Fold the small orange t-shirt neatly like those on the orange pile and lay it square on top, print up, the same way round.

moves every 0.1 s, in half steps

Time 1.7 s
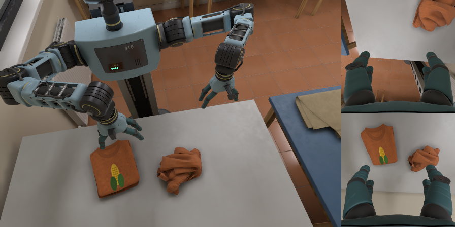C557 R447652326500600500598500522112t519434631i519566631m481566631r481434631e375608351 L536663370500600500402500478111t519566631i519434631m481434631r481566631e562623440

R498500502 L498498502
B500503500
B500512500
B500524500
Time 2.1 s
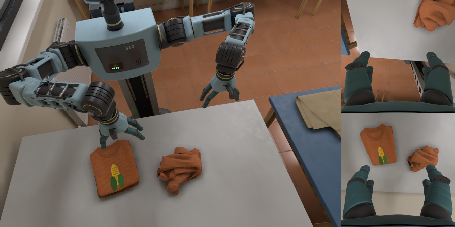C557 R448652326500600500598500522112t519434631i519566631m481566631r481434631e377609351 L538662370500600500402500478111t519566631i519434631m481434631r481566631e564623441

B500535500
R511498506 B500544500
B500551500
B500555500
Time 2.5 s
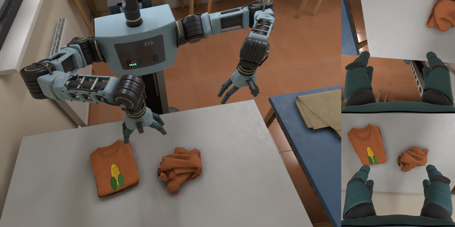C557 R469652331500600500598500522112t519434631i519566631m481566631r481434631e395609355 L558663375500600500402500478111t519566631i519434631m481434631r481566631e582623445

B500555500
B500552500
B500548500
B500541500
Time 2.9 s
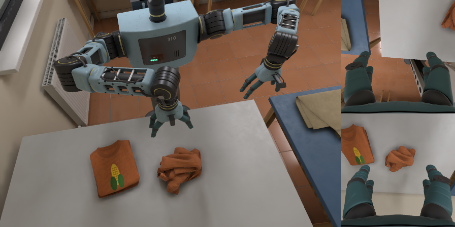C557 R491652336500600500598500522112t519434631i519566631m481566631r481434631e417609361 L581663380500600500402500478111t519566631i519434631m481434631r481566631e604623450

B500531500
B500519500
hold
hold
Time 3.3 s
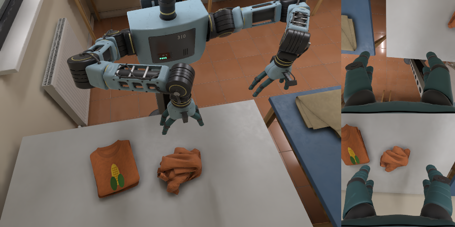C557 R498652338500600500598500522112t519434631i519566631m481566631r481434631e425609363 L587663381500600500402500478111t519566631i519434631m481434631r481566631e613623451

hold
hold
hold
hold
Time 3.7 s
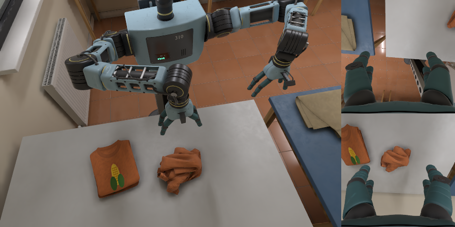C557 R497652338500600500598500522112t519434631i519566631m481566631r481434631e426609363 L587663381500600500402500478111t519566631i519434631m481434631r481566631e613623452

hold
hold
hold
R494506501498496498500t500505500i500495500m500495500r500505500
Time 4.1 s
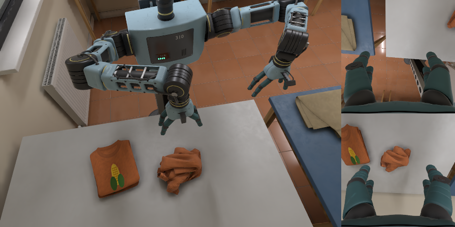C557 R497652338500600500597500522112t519434631i519566631m481566631r481434631e426609363 L586663381500600500402500478111t519566631i519434631m481434631r481566631e613623452

R492514499498490498500
R486526496497482495500t500505500
R481536493495476493500t500504500i500496500m500496500r500504500
R475548492491468491500t500504500i500496500m500496500r500504500
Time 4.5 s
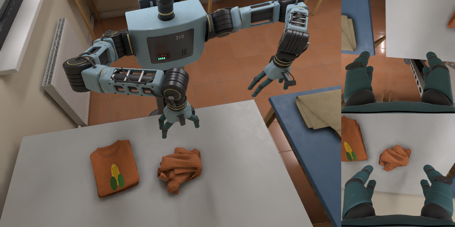C557 R496657337502600498595498532102t519441631i519560631m481560631r481440631e423611362 L587663381500600500402500478111t519566631i519434631m481434631r481566631e613623452

R471556492491462491500t500502500i500498500m500498500r500502500
R469560490489460490500t500507501i500489502m500489502r500511502
R469562490491458491500t500501500i500498500m500498500r500502500
R469564490490458488500t500508501i500488502m500488502r500512502e449534503
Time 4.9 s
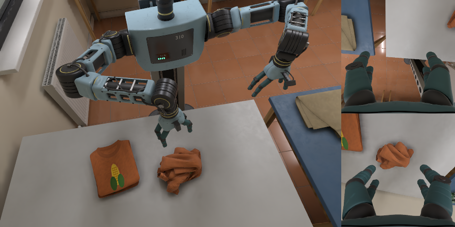C557 R492666335509599494585496552091t519446632i519553632m481553632r481447632e415616361 L587663381500600500402500478111t519566631i519434631m481434631r481566631e613623452

R469564490490458488500t500498499i500503499m500503499r500497499
R467564489490458488500
R467562489491458489500
R467562489491458489500i500503499m500503499r500497499
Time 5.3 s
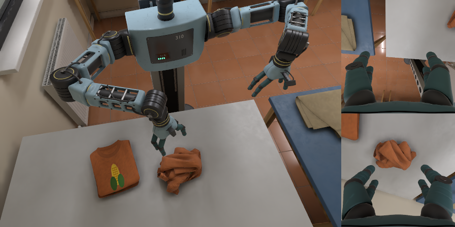C557 R487677332517598492570494571095t519444631i519555632m481555632r481445632e406622362 L587663381500600500402500478111t519566631i519434631m481434631r481566631e613623452

R469564488490458488500
R469564488489460490500
R469564488489460490500
R467564489489458490500
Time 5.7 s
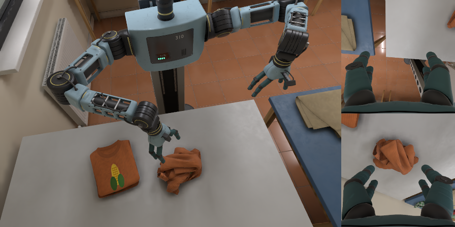C557 R483687330524597491552495585096t519444631i519556631m481556631r481444631e399629364 L587663381500600500402500478111t519566631i519434631m481434631r481566631e613623452

R467564489490458488500
R469562488490458488500e467528518
R469562488490460488500
R471558488491462491500
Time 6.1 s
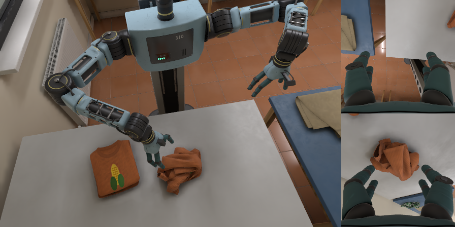C557 R478697328532594493530497595096t519444631i519556631m481556631r481444631e394634367 L586663381500600500402500478111t519566631i519434631m481434631r481566631e613623452

R473552490491466491500
R479542493493472493500
R485530494495480495500
R490518497496488497500
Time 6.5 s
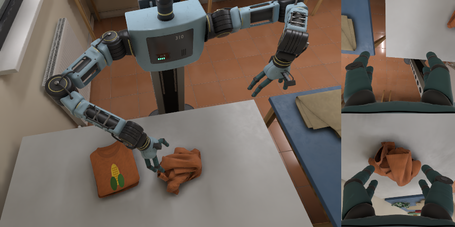C557 R475704326537593495515499599096t519444631i519556631m481556631r481444631e391638369 L586663381500600500402500478111t519566631i519434631m481434631r481566631e613623452

hold
hold
R498500502
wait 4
R499498504
hold
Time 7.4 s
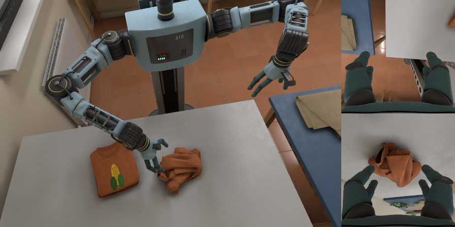C557 R475705326537593495514500599096t519444631i519556631m481556631r481444631e391639369 L587663381500600500402500478111t519566631i519434631m481434631r481566631e613623452

hold
hold
R500502502t500506500i500495500m500495500r500505500
R502508502t500512500i500489500m500489500r500511500
R506518501t500512500i500489500m500489500r500511500
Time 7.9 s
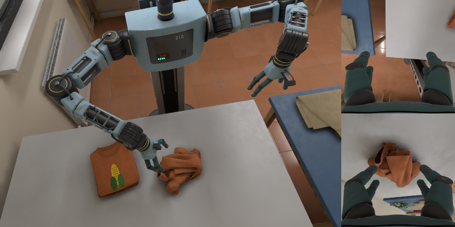C557 R475706326537593495514500599081t519452631i519550631m481550631r481450631e391639369 L587663381500600500402500478111t519566631i519434631m481434631r481566631e613623452

R510524501t500505500i500496500m500496500r500504500
R514532502t500503500i500496500m500496500r500504500
R516536500t500503500i500497500m500497500r500503500
R518540501t500510500i500486500m500486500r500514500
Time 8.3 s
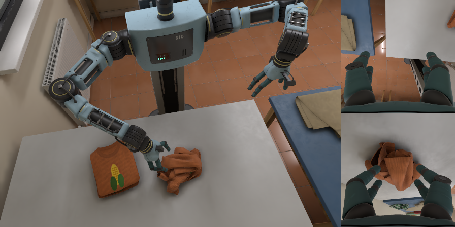C557 R477711326537593495514500599071t519458631i519544631m481544631r481456631e393641368 L587663381500600500402500478111t519566631i519434631m481434631r481566631e613623452

R518542501t500503500i500496500m500496500r500504500
R516542500t500498500i500501500m500501500r500499500
R516540502t500495500
R516538500
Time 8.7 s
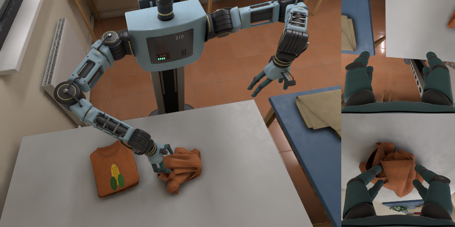C557 R480718326537593495514500599068t519458631i519542632m481542632r481458632e396644366 L587663381500600500402500478111t519566631i519434631m481434631r481566631e613623452

R514534502
R512526502
R508520501
R504512503500498498500e506500497
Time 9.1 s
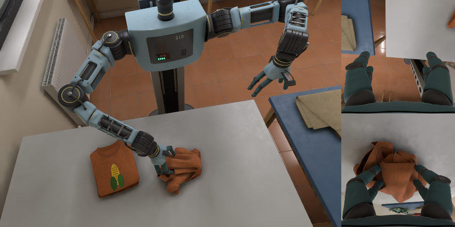C557 R482722326537593495514500599070t519457631i519543632m481543632r481457632e399646365 L587663381500600500402500478111t519566631i519434631m481434631r481566631e613623452

hold
hold
hold
hold
Rt500505500i500496500m500496500r500504500
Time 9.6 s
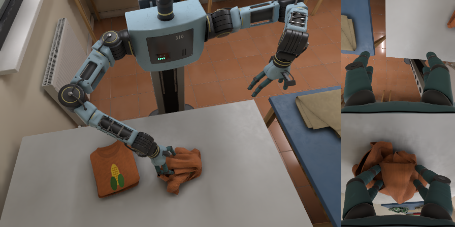C557 R482723326538592495513500599069t519457631i519543632m481543632r481457632e399646365 L587663381500600500402500478111t519566631i519434631m481434631r481566631e613623452

hold
Rt500505500
Rt500505500i500496500m500496500r500504500
Rt500505500i500496500m500496500r500504500
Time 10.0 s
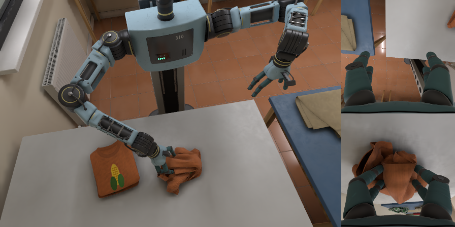C557 R482723326538592495513500599059t519464631i519539632m481539632r481461632e399646365 L587663381500600500402500478111t519566631i519434631m481434631r481566631e613623452

Rt500505500i500495500m500495500r500504500
Rt500505500i500495500m500495500r500505500
Rt500505500i500495500m500495500r500505500
Rt500505500i500495500m500495500r500505500
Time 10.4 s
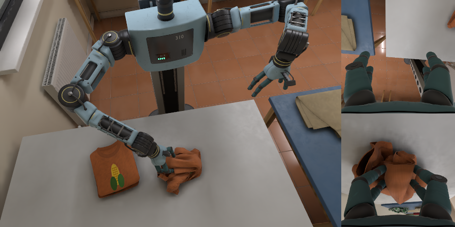C557 R482723326538592495513500599047t519470631i519534632m481534632r481466632e399646365 L587663381500600500402500478111t519566631i519434631m481434631r481566631e613623452

Rt500505500i500495500m500495500r500505500
Rt500505500i500495500m500495500r500505500
Rt500505500i500494500m500494500r500506500
Rt500505500i500494500m500494500r500506500
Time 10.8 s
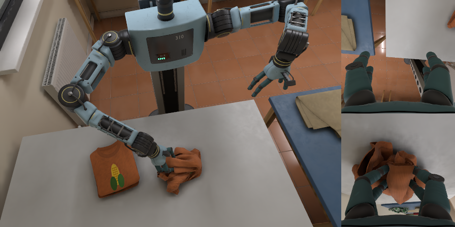C557 R482723326538592495513500599037t519475631i519529632m481529632r481471632e399646365 L587663381500600500402500478111t519566631i519434631m481434631r481566631e613623452

Rt500505500i500494500m500494500r500506500
Rt500505500i500494499m500493499r500506499
Rt500505500i500493499m500494499r500506499
Rt500505500i500494500m500494500r500506500
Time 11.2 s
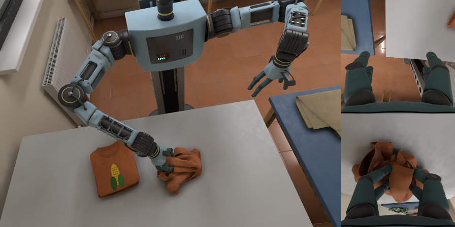C557 R482723326538592495513500599023t519482631i519521631m481521631r481478631e399646365 L587663381500600500402500478111t519566631i519434631m481434631r481566631e613623452

Rt500505500i500495500m500495500r500505500
Rt500505500i500495500m500495500r500505500
Rt500505500i500494500m500494500r500506500
Rt500505500m500494500
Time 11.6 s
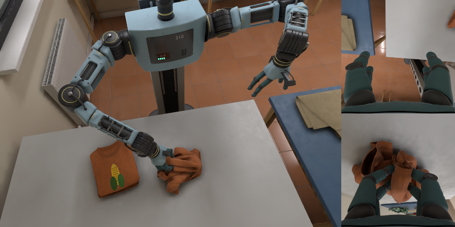C557 R482723326538592495513500599012t519487631i519516631m481516631r481484631e399646365 L587663381500600500402500478111t519566631i519434631m481434631r481566631e613623452

Rt500506500i500495500m500494500r500505500
Rt500506500i500494500m500494500r500506500
Rt500506500i500494500m500494500r500506500
Rt500507499i500493499m500494499r500506499
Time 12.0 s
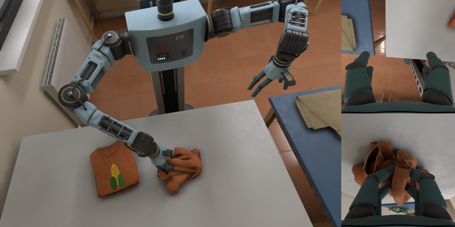C557 R482723326538592496513500599006t519492633i519514633m481511632r481489632e399646365 L587663381500600500402500478111t519566631i519434631m481434631r481566631e613623452

Ri500491498m500493499r500506499
Rt500503498i500496498m500493499r500507499
Rm500493499
Rm500497498r500505499
Rt500515493i500479491m500481490r500518491
Rt500524487i500466480m500467479r500532480
Rt500531480i500457468m500458467r500540468
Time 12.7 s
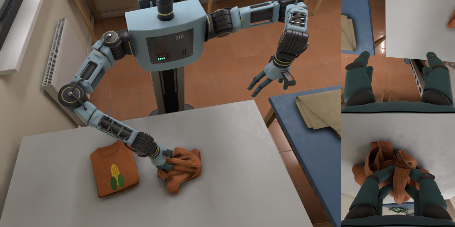C557 R482723326538592496513500599004t519492632i519513632m481510632r481491632e399646365 L587663381500600500402500478111t519566631i519434631m481434631r481566631e613623452

Ri500458469
Rm500459468r500539469
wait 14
R502488502
R506478503
R512460504
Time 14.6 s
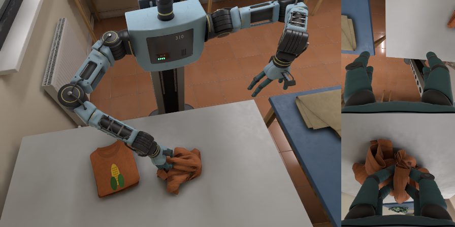C557 R483721326538593496513499599003t519492632i519512632m481509632r481491632e399645365 L587663381500600500402500478111t519566631i519434631m481434631r481566631e613623452

R518444504
R522428505
R525418506
R525412506
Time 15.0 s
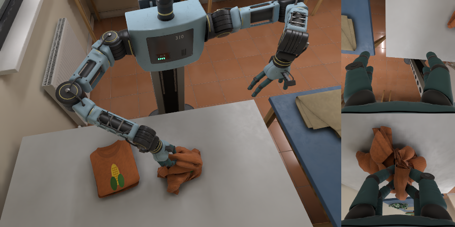C557 R487710327538593495513500599003t519492632i519512632m481509632r481491632e399642364 L587663381500600500402500478111t519566631i519434631m481434631r481566631e613623452

R527410508e511460491
R525408508
R525406508
R523406507
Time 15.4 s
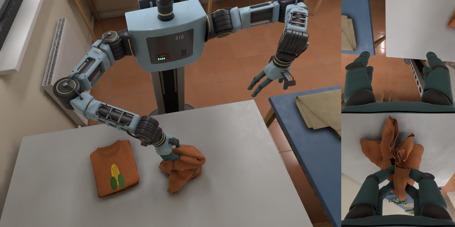C557 R491695328538593495513500599003t519492632i519512632m481509632r481491632e401636363 L587663381500600500402500478111t519566631i519434631m481434631r481566631e613623452

R521408507499500496500
R519408507497500490500
R519408509496500483500
R517408508497500479500
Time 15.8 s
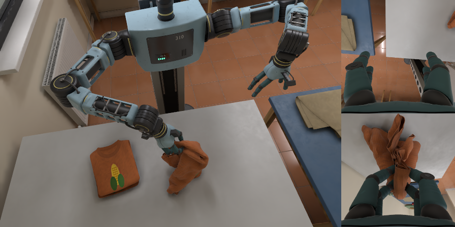C557 R494682328541591494513500599003t519492632i519512632m481509632r481491632e401631363 L587663381500600500402500478111t519566631i519434631m481434631r481566631e613623452

R517408506497500475500e487480508
R517406506497500475500
R517406506497500475500
R517408508497500475500
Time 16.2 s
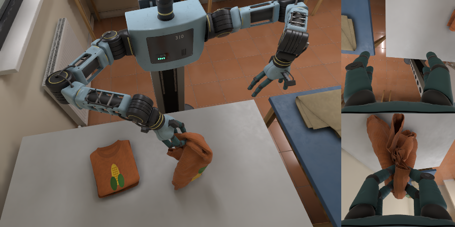C557 R497667329553585493513500599003t519492632i519512632m481509632r481491632e399628365 L587663381500600500402500478111t519566631i519434631m481434631r481566631e613623452

R515408506495500475500
R515408508495500475500
R515408508497500475500e495484505
R515406508497500475500e495484505
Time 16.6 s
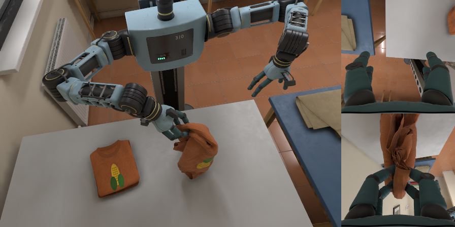C557 R501651330565576491513500599003t519492632i519512632m481509632r481491632e397626366 L587663381500600500402500478111t519566631i519434631m481434631r481566631e613623452

R515406508497500475500e495484505
R515408508495500475500e497488504
R515406508495500475500e499484504
R513406508495500475500
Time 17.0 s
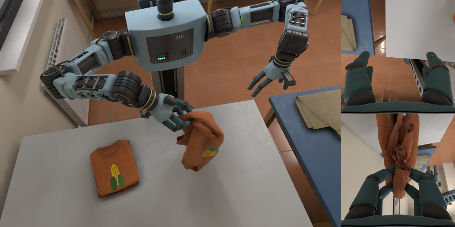C557 R504637331573568490513500599003t519492632i519512632m481509632r481491632e397623367 L587663381500600500402500478111t519566631i519434631m481434631r481566631e613623452

R513406508497500475500
R513406508497500475500
R513408508497500475500
R511408508495500475500
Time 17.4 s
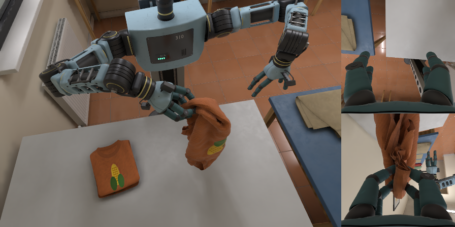C557 R506620332582556489514500599003t519492632i519512632m481509632r481491632e397621367 L587663381500600500402500478111t519566631i519434631m481434631r481566631e613623452

R511408508495500475500e506484501
R511406508495500475500
R511406510497500475500
R509414509497500477500
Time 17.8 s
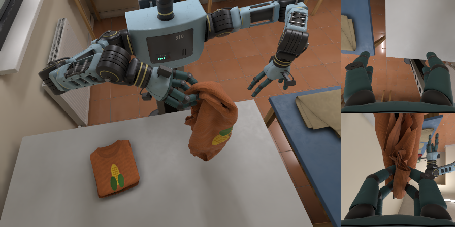C557 R509605333589545488514500599003t519492632i519512632m481509632r481491632e399619367 L587663381500600500402500478111t519566631i519434631m481434631r481566631e613623452

R507422507497502479500
R505438507497500481500
R501452504498500486500
R499470504
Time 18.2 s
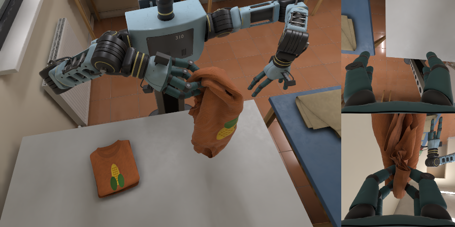C557 R510596333592536487514500599003t519492632i519512632m481509632r481491632e400617366 L587663381500600500402500478111t519566631i519434631m481434631r481566631e613623452

hold
hold
hold
hold
